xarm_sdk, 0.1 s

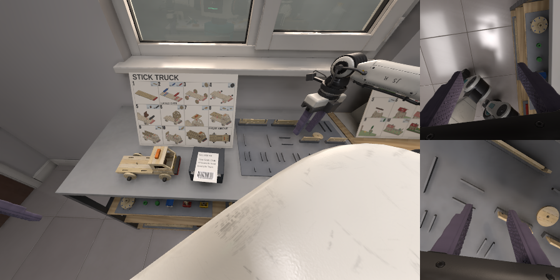R 276 -610 77, 0 2 -100, -27 -96 -1, 55. L 380 280 147, -1 1 -100, 82 -57 -1, 86. Base. Head -33 49. Camera 135 -43 499, 55 -36 -75, -55 -84 0
right.set_servo_cartesian([276.1, -610.1, 76.6, -179.1, 0.4, -15.4])
right.set_gripper_position(366)
left.set_servo_cartesian([379.8, 279.9, 146.9, -179.2, 0.0, 54.9])
left.set_gripper_position(574)
base.move(0.0, 0.0, 0.0)
head.move(-33.1, 48.7)

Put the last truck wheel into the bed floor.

right.set_servo_cartesian([254.7, -666.5, 68.6, -179.8, 0.0, -21.9])
left.set_servo_cartesian([380.0, 279.5, 147.1, -179.2, 0.0, 54.9])
base.move(0.0, -0.1, 0.0)
